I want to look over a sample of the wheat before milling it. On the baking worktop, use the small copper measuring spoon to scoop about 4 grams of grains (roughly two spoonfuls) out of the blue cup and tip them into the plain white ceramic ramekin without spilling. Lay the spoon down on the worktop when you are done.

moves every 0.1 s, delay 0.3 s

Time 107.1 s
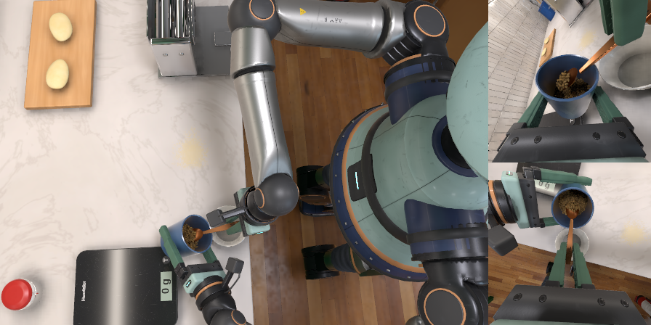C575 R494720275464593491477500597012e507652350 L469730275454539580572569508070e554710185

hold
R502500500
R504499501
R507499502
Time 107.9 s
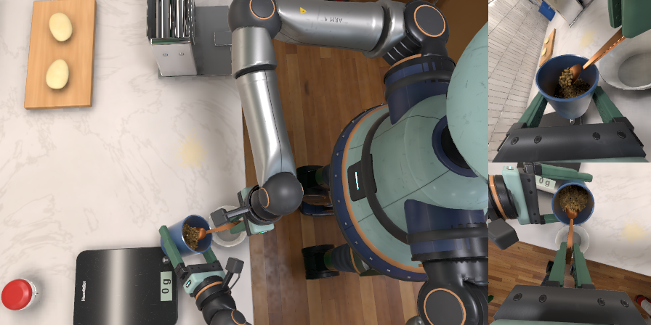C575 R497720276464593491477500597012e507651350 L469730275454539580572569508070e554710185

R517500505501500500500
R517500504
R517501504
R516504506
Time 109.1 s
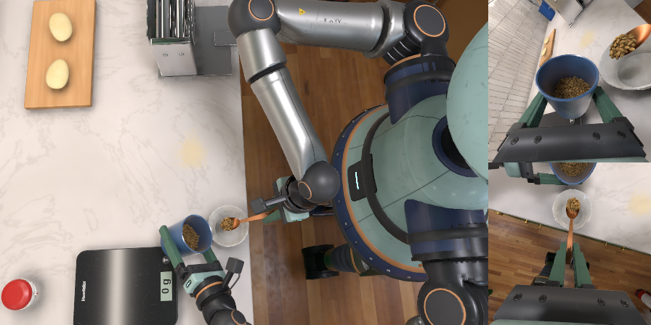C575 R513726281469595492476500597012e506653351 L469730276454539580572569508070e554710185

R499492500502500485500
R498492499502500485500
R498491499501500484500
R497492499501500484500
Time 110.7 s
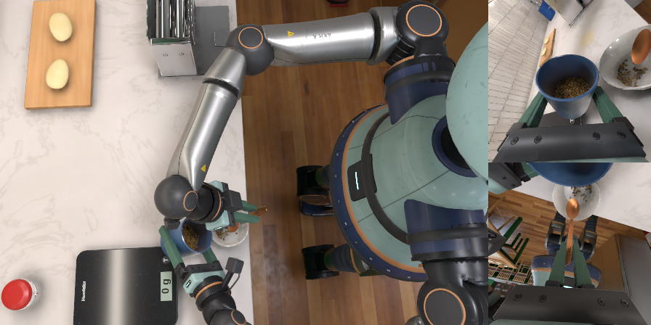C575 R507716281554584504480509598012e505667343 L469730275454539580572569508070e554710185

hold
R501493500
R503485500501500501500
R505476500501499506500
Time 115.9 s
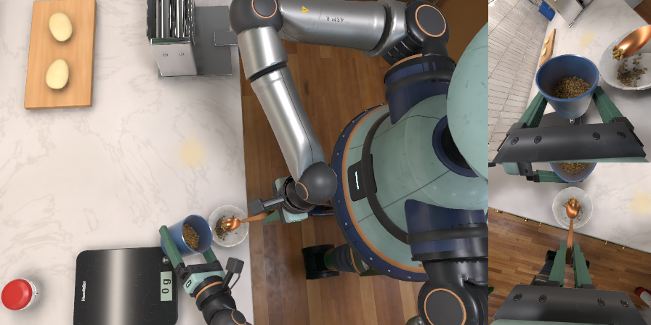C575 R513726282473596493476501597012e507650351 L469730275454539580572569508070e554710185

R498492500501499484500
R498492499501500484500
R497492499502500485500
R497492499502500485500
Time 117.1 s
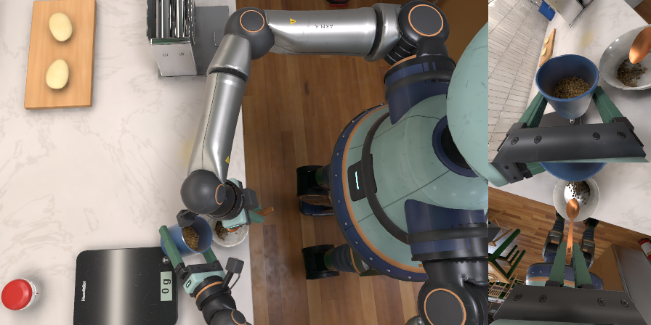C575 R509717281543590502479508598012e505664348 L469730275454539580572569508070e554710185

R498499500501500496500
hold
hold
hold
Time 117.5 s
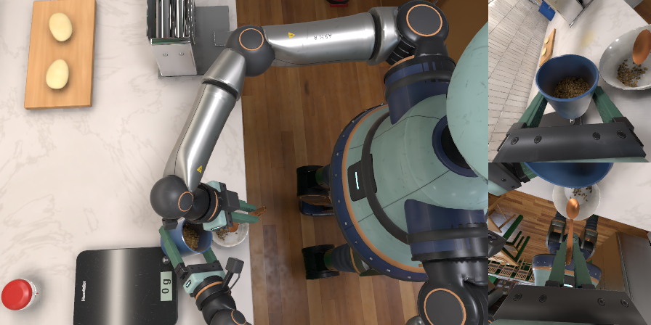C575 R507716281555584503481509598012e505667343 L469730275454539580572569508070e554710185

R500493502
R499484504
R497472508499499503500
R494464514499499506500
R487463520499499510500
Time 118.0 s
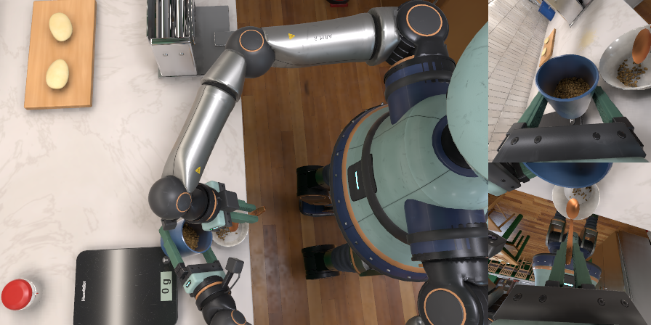C575 R507714281555584503481509598012e505665344 L469730275454539580572569508070e554710185

R479467524498499514500e506465525 L500499500
R472475528497499517500e509464530 L498495499501499498500
R466484531498499517500 L497490500502499495500
R462494533498500516500 L495485506503498491500
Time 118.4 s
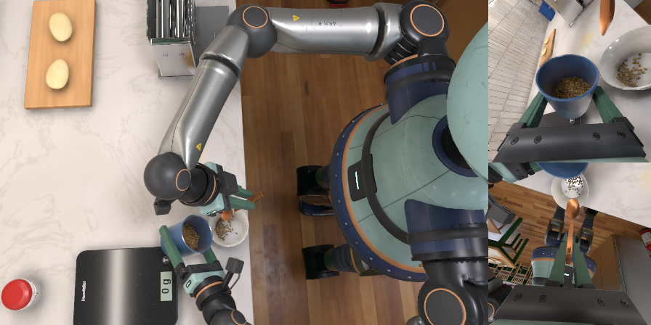C575 R502699288544590502479508597012e506653352 L469730275454539580572569508070e554710185

R459502532498500516500 L494483516504497487500
R459509531498499516500 L497485530505497485500
R459514529498499515500 L500490541505497486500
R459519528498500514500 L503495549505497487500
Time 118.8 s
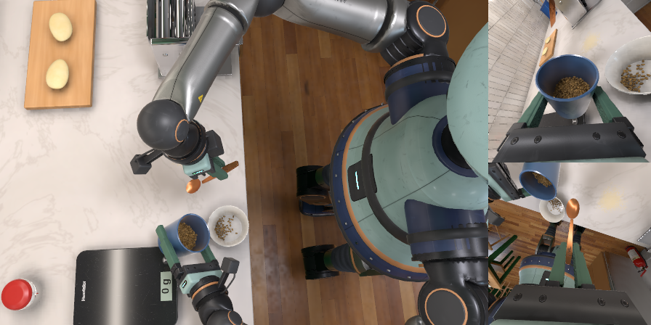C575 R487693301521598499476506597012e509646365 L468726277456541580579561512070e549709187

R460522526498500513500 L505499551504497488500
R461525524498500513500 L506501552504497489500
R461527522498500513500 L506503551504497490500
R462530520498500512500 L506505551504497490500
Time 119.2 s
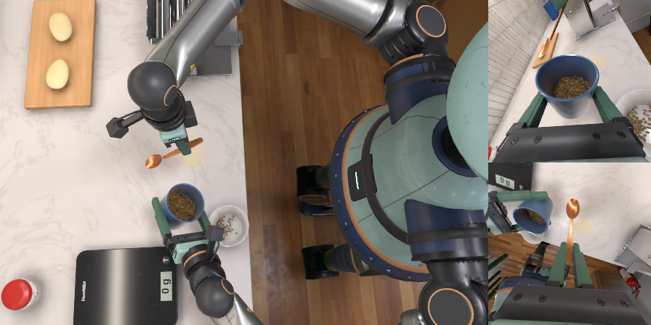C575 R469700314500600496473504596012e510650375 L468722296462544581589542519070e538710198

R463532518498500512500 L506506551503498490500
R464533515498500512500 L506508551503498490500
R466534514498500511500 L505509550504497490500
R467537512498500509500 L505511550504497490500
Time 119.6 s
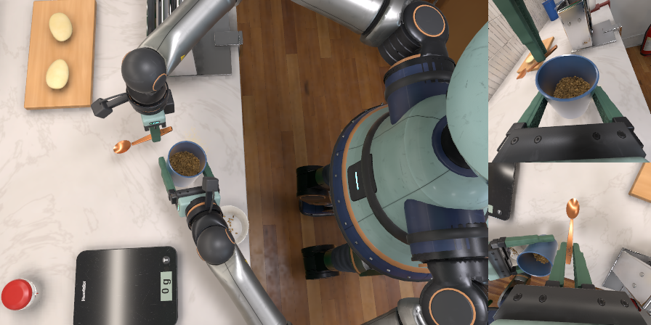C575 R452712323482598493472502596012e511657381 L470724319465545582593526525070e530714215

R469537509499500507500 L504513549504498490500
R475535506500500505500 L502516548503498491500
R482531504 L500518545503498492500
R489521502 L498519535502499495500
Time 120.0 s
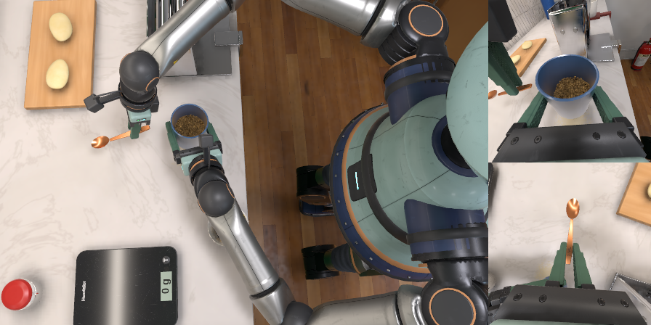C575 R437727329469594490470500596012e510667381 L472728341469546584595511529070e528716234

R496510500 L496518522
L496512511
L499507503
hold
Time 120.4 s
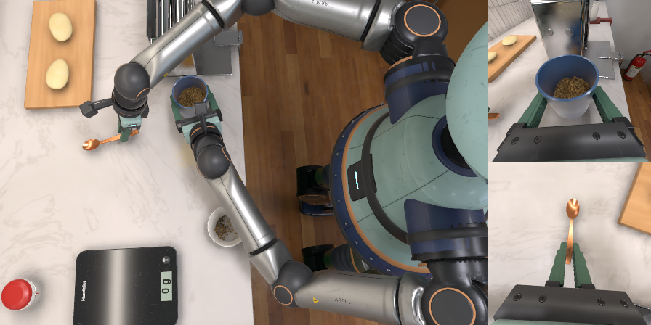C575 R430739331466593490470499595012e508672377 L471737360473546585595500531070e528715250

R500500499 L500501499
hold
hold
hold
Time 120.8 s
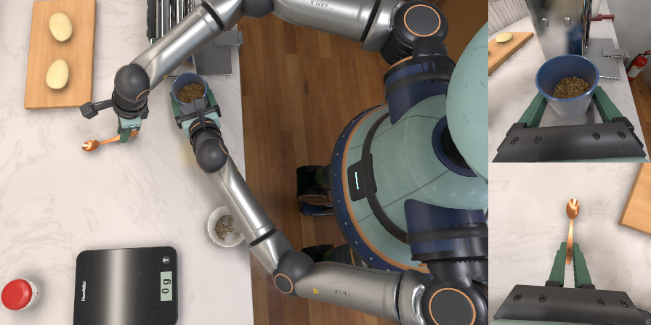C575 R430739331466593490470499595012e508672377 L471739360472546585595500531070e528715251

R501502500499500500508 L500500500500500500510
R501505500
R500505500
R499504500500500500521
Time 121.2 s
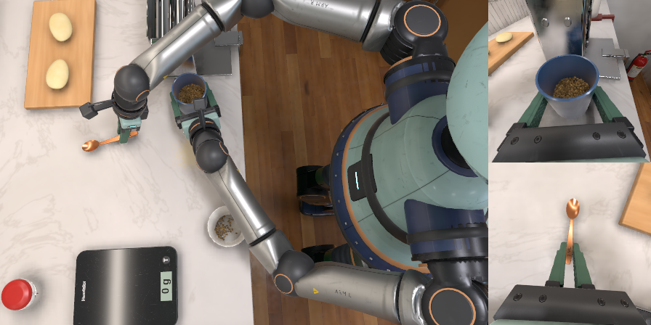C575 R430739330466593490470499595012e508673378 L471739360472546585595500531070e528715251

R500503500
R500501500
hold
L500500499
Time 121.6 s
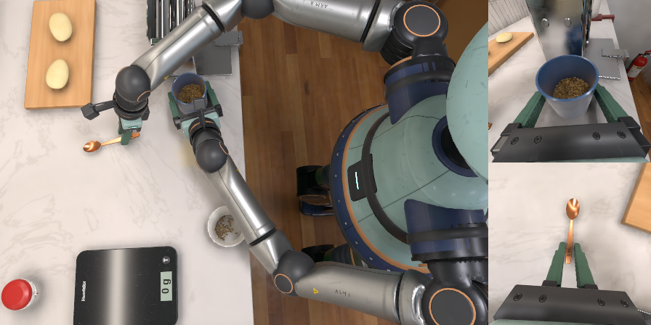C575 R430741330466593489470500595031e508674377 L471739360472546585595500531080e528715251

L501498495
R500499500 L503495490
R500494500 L506490481
R501486500 L508485475
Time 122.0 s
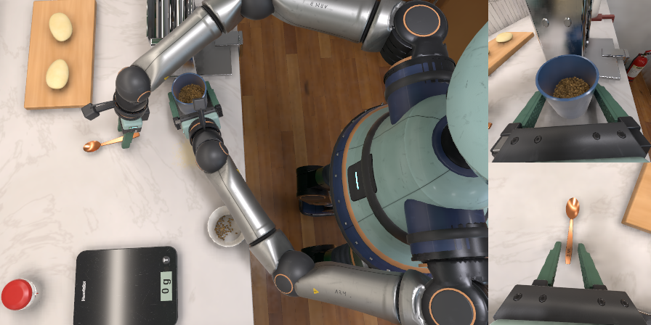C575 R430741330466593489470500595034e508674377 L471739360472546585595500531080e528716250

R501475500 L509482471e504507472
R502468501 L510480471e504505473
R502462501 L509477473
R503460500 L508474476
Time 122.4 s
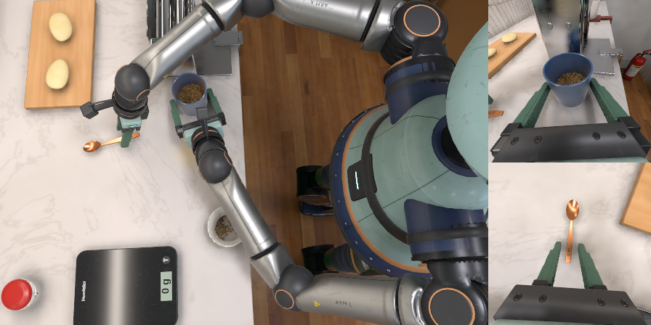C575 R430737330466593489470500595034e508671378 L474734351472546584595500531080e529718239

R503461501 L506472481
R504461502 L504471486
R504462501 L503477491
R504465501 L502485495
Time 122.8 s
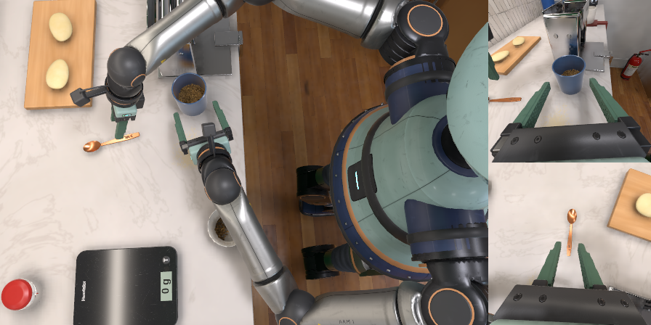C575 R432721331466593489471500596034e509663380 L478724340472546584595500531080e529717229

R503473501 L501493498
R502484501500499500500
R500493500
hold
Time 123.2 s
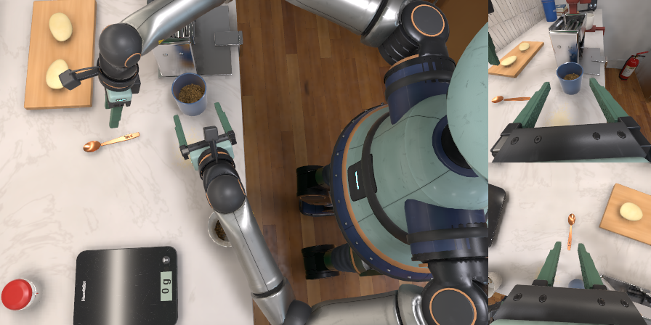C575 R433705331465593489471500596034e511656381 L479715336472546584595500531080e527715227

R500500500
hold
hold
hold
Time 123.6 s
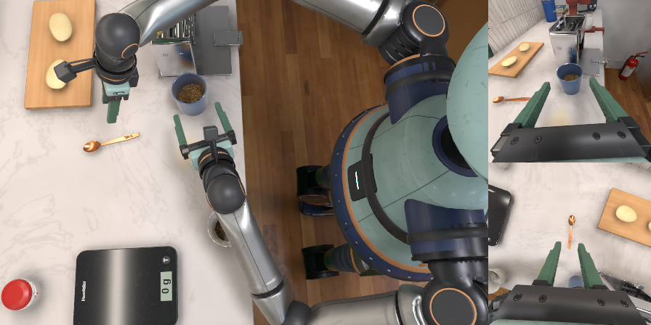C575 R434702331466593489470500595034e511655381 L479715336472546584595500531080e527715227

hold
hold
hold
hold
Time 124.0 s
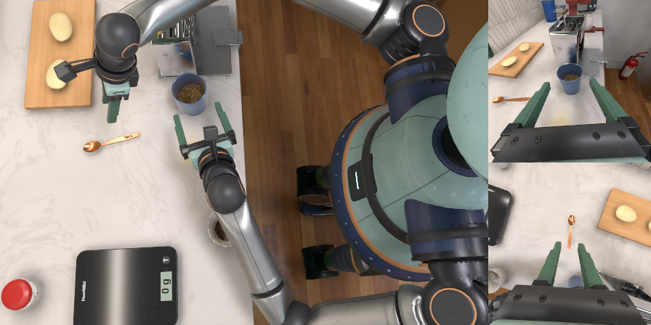C575 R434702332466593489470500595034e511655381 L479715336472546585595500531080e527715227

hold
hold
hold
hold
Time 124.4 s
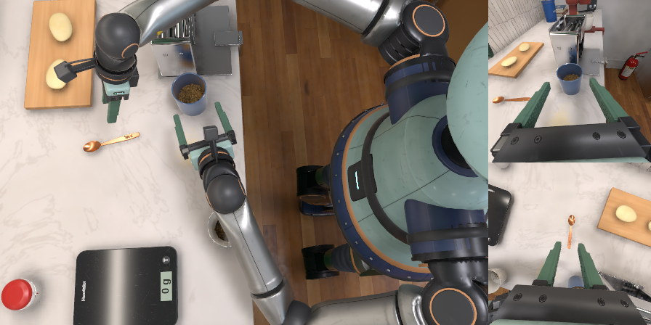C575 R434702332466593489470500595034e511655381 L479715336472546585595500531080e527715227

done
